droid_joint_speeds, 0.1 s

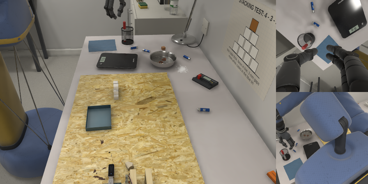R joints 114 10 -111 110 -66 17 -29, 636 104 208, -1 0 -100, -78 -62 1, 26, tips 0 -25 176, 15 23 178, -15 24 178. Torso joints 636. Base. Camera 524 -1214 613, 15 79 -60, 98 -18 0

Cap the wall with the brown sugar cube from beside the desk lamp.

[-0.03, 0.23, -0.03, -0.01, -0.08, -0.02, 0.34, 0.83, 0.000, 0.000, 0.000, 0.000, 0.000, 0.000, 0.000, 0.000, 0.000, 0.000, 0.000, 0.000, 0.00]
